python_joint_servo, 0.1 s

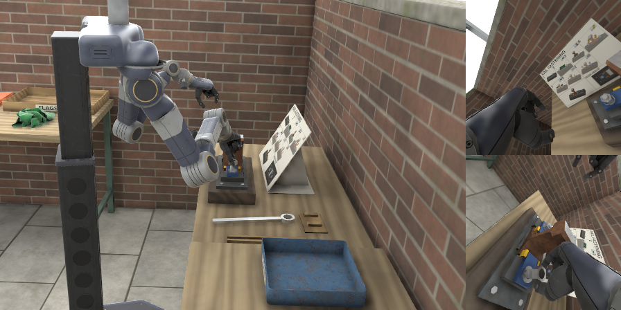R joints -1 34 -63 86 14 -62 -9, 449 134 145, 35 -12 -93, 34 94 1, 14, tips 15 26 124, 15 66 125, 7 45 63, -11 42 56, -22 41 51. L joints 91 19 -46 119 39 -76 -34, 421 441 292, 34 23 -91, -94 4 -34, 26, tips 15 -18 124, 15 -75 125, 6 -44 74, -10 -40 66, -21 -39 60. Torso joints 681. Base. Camera -33 -1515 820, 26 90 -36, 96 -26 5
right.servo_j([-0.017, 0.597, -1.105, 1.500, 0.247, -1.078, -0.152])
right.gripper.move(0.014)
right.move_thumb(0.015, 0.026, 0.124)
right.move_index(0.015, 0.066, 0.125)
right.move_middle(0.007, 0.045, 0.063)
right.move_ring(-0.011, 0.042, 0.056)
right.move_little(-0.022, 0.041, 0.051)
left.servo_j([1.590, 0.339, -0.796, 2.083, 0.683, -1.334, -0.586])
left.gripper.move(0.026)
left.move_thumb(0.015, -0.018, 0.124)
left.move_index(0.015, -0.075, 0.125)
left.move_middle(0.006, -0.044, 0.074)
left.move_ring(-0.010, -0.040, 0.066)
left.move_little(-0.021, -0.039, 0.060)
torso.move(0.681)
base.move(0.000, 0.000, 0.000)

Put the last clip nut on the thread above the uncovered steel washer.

right.servo_j([-0.016, 0.585, -1.109, 1.488, 0.238, -1.060, -0.152])
right.gripper.move(0.000)
right.move_thumb(0.015, 0.036, 0.122)
right.move_index(0.017, 0.056, 0.123)
right.move_little(-0.021, 0.041, 0.051)
left.gripper.move(0.027)
left.move_index(0.015, -0.076, 0.125)
